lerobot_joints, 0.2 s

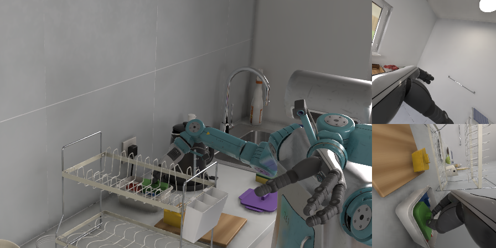R joints -17 55 52 73 -87 73 73, 342 -689 88, 43 -36 -83, 65 76 1, 0, tips 15 37 124, 16 59 125, 7 45 62. L joints 32 130 11 130 -116 92 -20, 388 478 563, 89 30 -34, 27 -95 -13, 96, tips 15 12 123, 21 -106 124, 4 -106 125. Torso joints 326. Base. Camera 750 1255 956, -24 -92 -32, -97 24 5
{"right_j1.pos": -17.4, "right_j2.pos": 54.6, "right_j3.pos": 52.4, "right_j4.pos": 73.1, "right_j5.pos": -87.0, "right_j6.pos": 72.8, "right_j7.pos": 72.5, "right_grip.pos": 0, "right_thumb_x.pos": 15.2, "right_thumb_y.pos": 37.5, "right_thumb_z.pos": 124.0, "right_index_x.pos": 16.0, "right_index_y.pos": 59.3, "right_index_z.pos": 124.9, "right_middle_x.pos": 6.8, "right_middle_y.pos": 45.1, "right_middle_z.pos": 62.3, "left_j1.pos": 31.5, "left_j2.pos": 130.4, "left_j3.pos": 10.5, "left_j4.pos": 129.7, "left_j5.pos": -115.7, "left_j6.pos": 91.8, "left_j7.pos": -20.4, "left_grip.pos": 100, "left_thumb_x.pos": 15.1, "left_thumb_y.pos": 12.0, "left_thumb_z.pos": 123.1, "left_index_x.pos": 21.2, "left_index_y.pos": -105.7, "left_index_z.pos": 124.2, "left_middle_x.pos": 4.0, "left_middle_y.pos": -106.2, "left_middle_z.pos": 125.3, "t1.pos": 326.2, "forward.pos": 0.0, "left.pos": 0.0, "turn_left.pos": 0.0}

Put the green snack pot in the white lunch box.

{"right_j1.pos": -15.9, "right_j2.pos": 53.7, "right_j3.pos": 49.6, "right_j4.pos": 71.1, "right_j5.pos": -87.0, "right_j6.pos": 70.9, "right_j7.pos": 70.1, "right_grip.pos": 0, "right_thumb_x.pos": 16.0, "right_thumb_y.pos": 49.8, "right_thumb_z.pos": 120.0, "right_index_x.pos": 17.5, "right_index_y.pos": 49.1, "right_index_z.pos": 121.3, "right_middle_x.pos": 6.7, "right_middle_y.pos": 44.6, "right_middle_z.pos": 62.9, "left_j1.pos": 31.6, "left_j2.pos": 130.4, "left_j3.pos": 10.5, "left_j4.pos": 129.7, "left_j5.pos": -115.7, "left_j6.pos": 91.8, "left_j7.pos": -20.4, "left_grip.pos": 100, "left_thumb_x.pos": 15.1, "left_thumb_y.pos": 12.0, "left_thumb_z.pos": 123.1, "left_index_x.pos": 21.2, "left_index_y.pos": -105.7, "left_index_z.pos": 124.2, "left_middle_x.pos": 4.0, "left_middle_y.pos": -106.2, "left_middle_z.pos": 125.3, "t1.pos": 326.3, "forward.pos": 0.0, "left.pos": 0.0, "turn_left.pos": 0.0}
